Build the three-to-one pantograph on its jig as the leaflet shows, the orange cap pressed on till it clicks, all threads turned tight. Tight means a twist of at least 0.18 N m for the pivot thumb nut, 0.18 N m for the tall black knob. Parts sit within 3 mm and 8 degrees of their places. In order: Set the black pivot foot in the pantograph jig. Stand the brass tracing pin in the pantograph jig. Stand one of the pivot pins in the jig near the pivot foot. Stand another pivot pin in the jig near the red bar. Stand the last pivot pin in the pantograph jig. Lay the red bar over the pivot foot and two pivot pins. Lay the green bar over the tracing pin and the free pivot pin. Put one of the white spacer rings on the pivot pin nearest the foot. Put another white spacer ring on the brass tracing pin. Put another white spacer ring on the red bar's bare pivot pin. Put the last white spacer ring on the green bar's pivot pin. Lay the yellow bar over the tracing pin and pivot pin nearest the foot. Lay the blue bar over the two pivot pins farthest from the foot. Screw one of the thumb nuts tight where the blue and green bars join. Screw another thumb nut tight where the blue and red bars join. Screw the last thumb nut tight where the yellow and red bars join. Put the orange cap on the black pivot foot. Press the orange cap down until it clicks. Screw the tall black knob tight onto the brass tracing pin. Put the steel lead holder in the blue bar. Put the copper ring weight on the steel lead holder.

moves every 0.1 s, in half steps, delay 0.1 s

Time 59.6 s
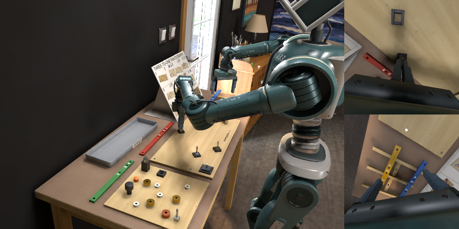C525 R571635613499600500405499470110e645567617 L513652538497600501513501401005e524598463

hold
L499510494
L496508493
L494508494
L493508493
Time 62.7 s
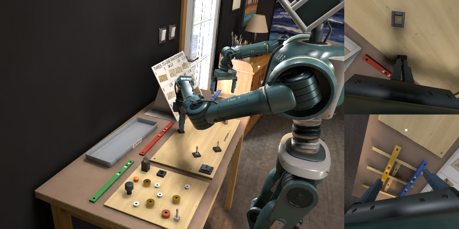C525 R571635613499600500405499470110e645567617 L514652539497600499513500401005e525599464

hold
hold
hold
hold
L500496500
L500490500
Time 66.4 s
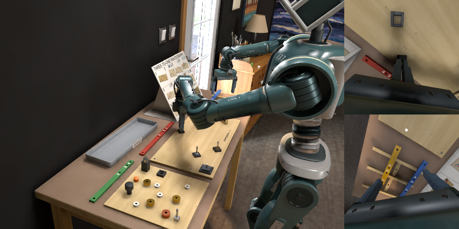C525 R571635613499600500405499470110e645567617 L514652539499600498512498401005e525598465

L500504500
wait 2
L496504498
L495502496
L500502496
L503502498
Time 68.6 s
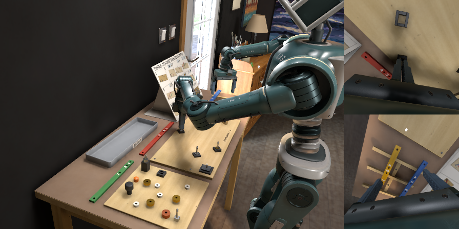C525 R571635613499600500405499470110e645567617 L514652539498600499521499402005e525599465

L498502504499528498500
L494502501499528498500
L494504499500518500500
L496504498501504502500
L499504498501490502500
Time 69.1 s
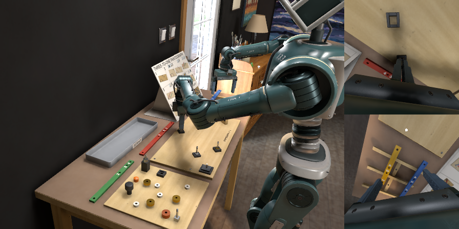C525 R571635613499600500405499470110e645567617 L514652539499600498502498400005e525599465

L500504500500480500500
L500504500500484500500
hold
hold
hold
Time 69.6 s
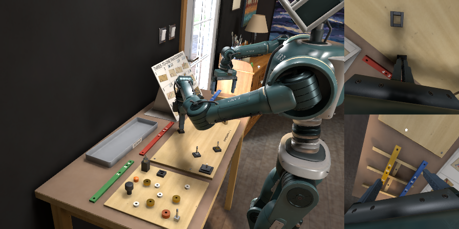C525 R571635613499600500405499470110e645567617 L514652539498600499511499401005e525599465

L498506501
hold
L500508500
hold
L497508499
hold
L499508498
L497508499
L497508502
hold
L499508503
hold
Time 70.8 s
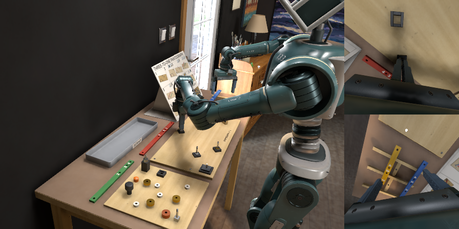C525 R571635613499600500405499470110e645567617 L514652539498600498511499401005e526599465

L501506502
hold
L503506501
L503508498
L501508497
L501508497499500498500
hold
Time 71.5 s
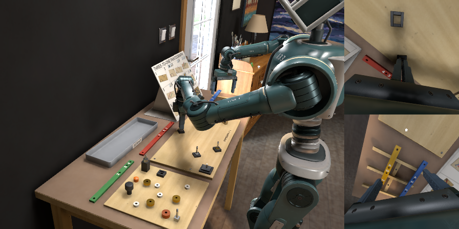C525 R571635613499600500405499470110e645567617 L514652539498600499512499401005e525599464

L500508496
L497508495
hold
L496508498
L493508497
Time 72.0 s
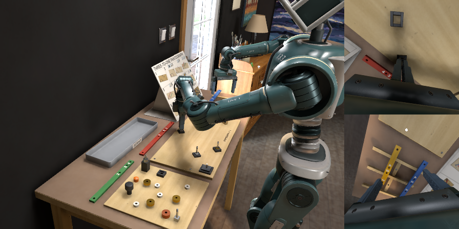C525 R571635613499600500405499470110e645567617 L514652539498600499511500401005e525600464

L492508498
L493508500
L492508503
hold
L492508503
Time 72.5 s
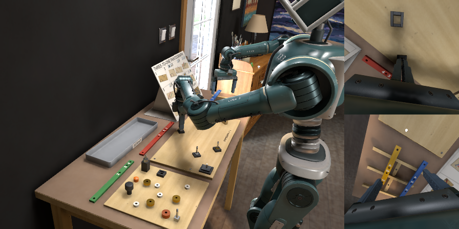C525 R571635613499600500405499470110e645567617 L514652539499600498511498401005e526599465

L493508504
L494506506
L496506505
L499506506
hold
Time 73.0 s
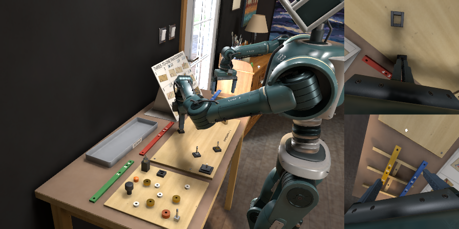C525 R571635613499600500405499470110e645567617 L514652539499600497512497401005e526599466

L501506506
L503506505
L505508504
L507506503
L508506502
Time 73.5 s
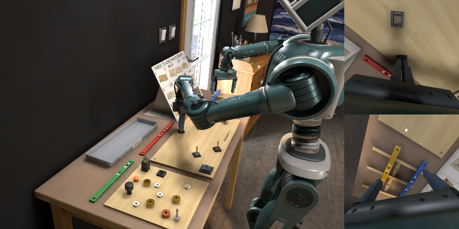C525 R571635613499600500405499470110e645567617 L514652539497600498512498401005e526599465

L507506500
L504508500
hold
L500508500
L500510500499498498500
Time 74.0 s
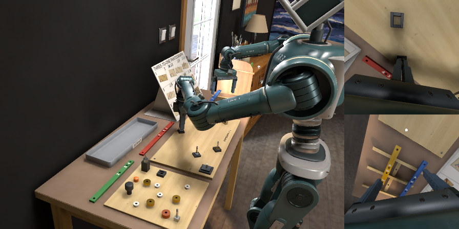C525 R571635613499600500405499470110e645567617 L514652539498600499512499401005e526600465

L500508500
L502508499499498498500
hold
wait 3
L500508496
L500508493
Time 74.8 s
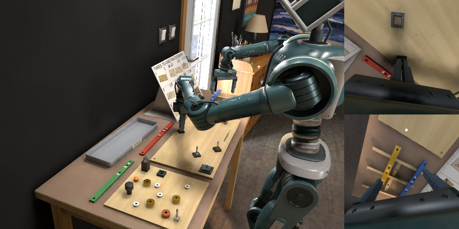C525 R571635613499600500405499470110e645567617 L514652539498600499513499401005e526600465

L497508492499498498500
L496508490
L495508492
L494508490
L490508488
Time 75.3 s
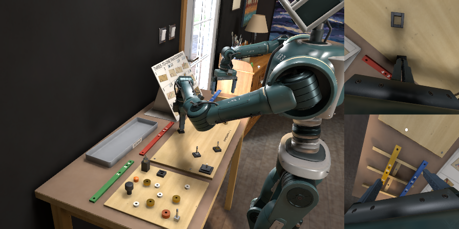C525 R571635613499600500405499470110e645567617 L514652539499600500513500401005e526600464

L488508489
L486508490
hold
L490510492
L492510495
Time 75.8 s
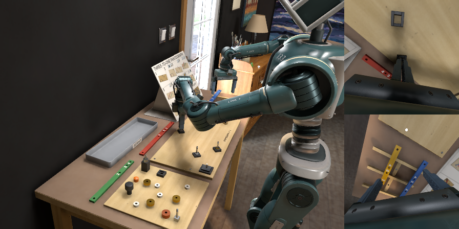C525 R571635613499600500405499470110e645567617 L514652539499600500513500401005e526600464

L495508496
L497508499
hold
L500508500498498501500
hold
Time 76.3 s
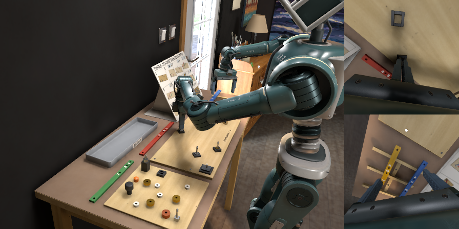C525 R571635613499600500405499470110e645567617 L514652539498600498514499401005e526600465

hold
L498508501
hold
L497508502
L496506505
L497508507
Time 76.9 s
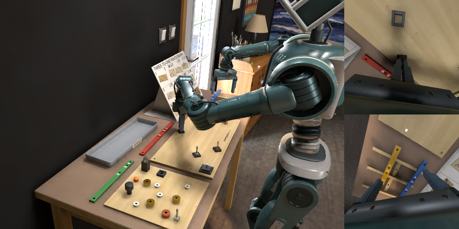C525 R571635613499600500405499470110e645567617 L514652539498600498514498401005e526599466

L497506507
hold
L496506509
L499506513
hold
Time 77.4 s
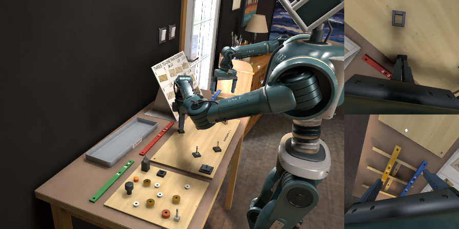C525 R571635613499600500405499470110e645567617 L514652539499600496514497401005e526599467

L498502501500500500500
hold
hold
hold
hold
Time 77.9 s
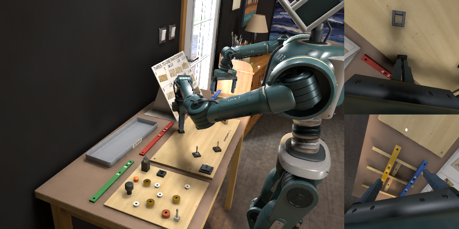C525 R571635613499600500405499470110e645567617 L514652539499600496515496401005e526599467

L499502503502500499514
hold
hold
hold
L500486500
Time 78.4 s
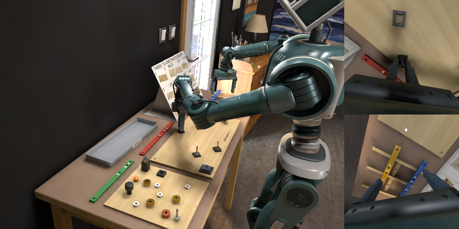C525 R571635613499600500405499470110e645567617 L513652539499600497515497401019e526599467

L501466497
L499448479501500502505
L497438446
L494438412e461486416
L493448391500502500500e457474395
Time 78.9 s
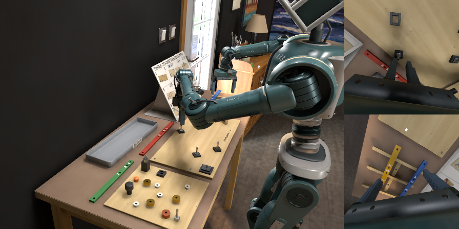C525 R571635613499600500405499470110e645567617 L513643534498600497515497401024e523597461

L493460379e459460379
L494470374499502498500e474466372
L494476369e492480370
L494482369501502497500e507488373
L494486369e519486372
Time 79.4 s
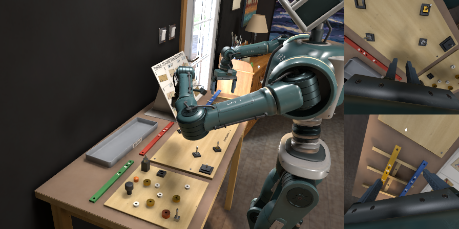C525 R571635613499600500405499470110e645567617 L511632500499600498513498401024e516590423

L495488371e529480373
L495490371500502500500
L494492369
L492494370
L492498370499502498500
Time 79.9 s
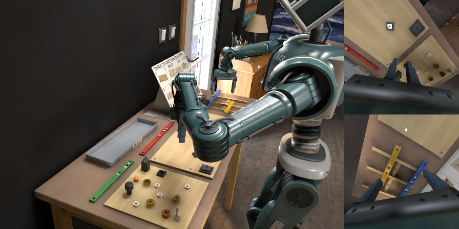C525 R571635613499600500405499470110e645567617 L510629466499600499512499401024e528583390

L493502372
L493504372500502500500
L494508369
L494512369502500499500
L492522375
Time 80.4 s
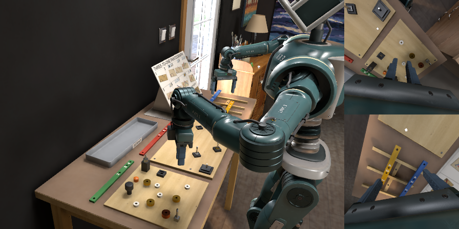C525 R571635613499600500405499470110e645567617 L508631432500600500510500401024e551566367

L493530379500502500500
L494544400
L496556434
L498558466
L499548487
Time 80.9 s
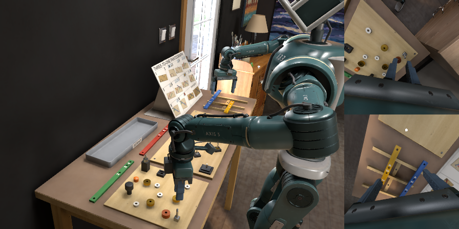C525 R571635613499600500405499470110e645567617 L507642407501600501510501400024e561558363

L502530499
L501512502
hold
hold
hold
L500500500
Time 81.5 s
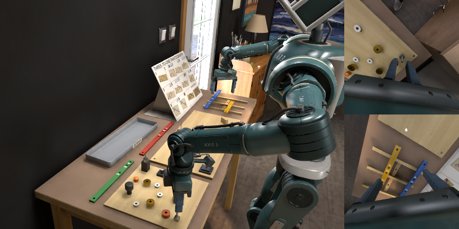C525 R571635613499600500405499470110e645567617 L507647406501600501510501400024e560559363

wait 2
L500512500
L499526498
L499532498
L499532498
L500524500
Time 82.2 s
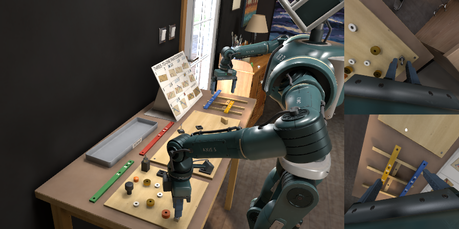C525 R571635613499600500405499470110e645567617 L507653406501600501510500400024e558561364

L501516502498500501476
hold
L500502500
hold
hold
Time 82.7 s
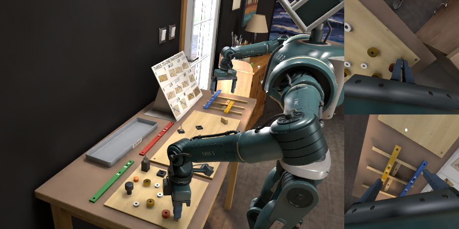C525 R571635613499600500405499470110e645567617 L507655406501600500510500400005e557562364

hold
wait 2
L503480508
L504462521
L512456556500504500500
L518462593502508499500
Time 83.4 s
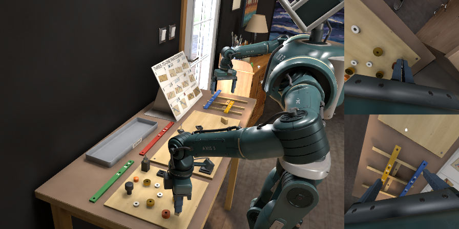C525 R571635613499600500405499470110e645567617 L508649411501600500509500400005e557562364

L524472617502514499500
L525478626500518500500
L527482629500522500500
L526486628500524500500e424568564
L527488629500524500500
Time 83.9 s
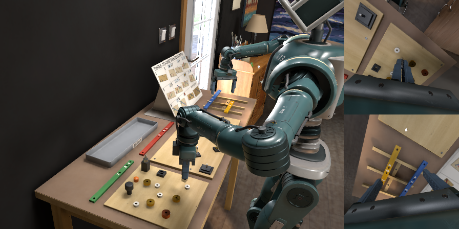C525 R571635613499600500405499470110e645567617 L515643444500600500492500400005e542577374

L527490629500524500500
L527494629502524499500
L527494629502524499500
L527496629500524500500
L528496631500526500500e451532630
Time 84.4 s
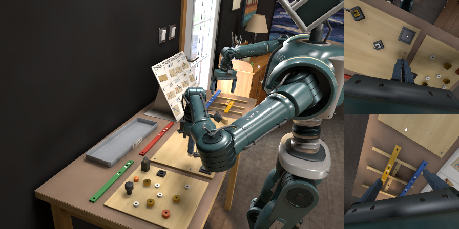C525 R571635613499600500405500470110e645567617 L521641478500600499470499405005e524593403

L527498629503526501500e463520629
L527498629503524501500
L527500629500524500500
L528502631500524500500
L528506631503524501500
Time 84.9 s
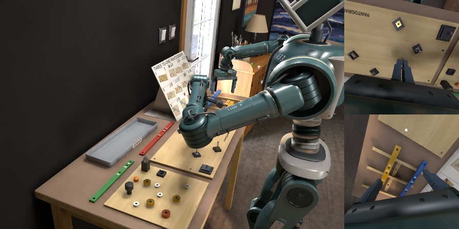C525 R571635613499600500405500470110e645567617 L528640512500600499449499414005e518597439

L529508628503524501500
L527512625503522501500
L526518621502518499500
L521524605503514501500
L515530580501508502500e535490575
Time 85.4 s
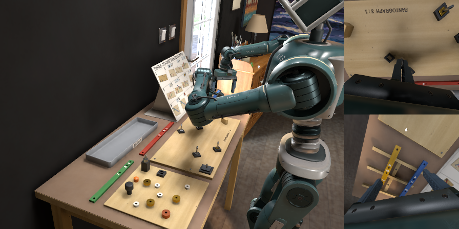C525 R571635613499600500405499470110e645567617 L535644544499600499435499424005e526595469

L509534544
L503532517
L498522501
hold
hold
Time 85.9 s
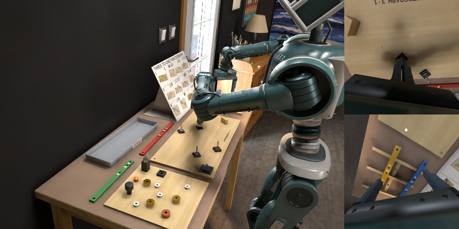C525 R571635613499600500405499470110e645567617 L536650550499600500434499425005e529596475

L500500500
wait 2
L500502500
L500506500500502500500
L500508500
L500510500
L500510500
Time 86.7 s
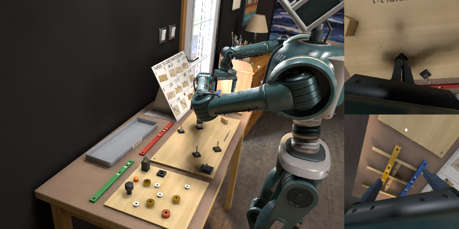C525 R571635613499600500405499470110e645567617 L536651550499600500433499426005e530597475

L500510500
L500506500
hold
hold
L500502500500500500514
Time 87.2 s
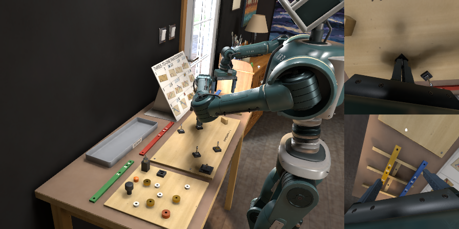C525 R571635613499600500405499470110e645567617 L536653550499600500433499426005e530597475

hold
hold
hold
L500488500
L500470500
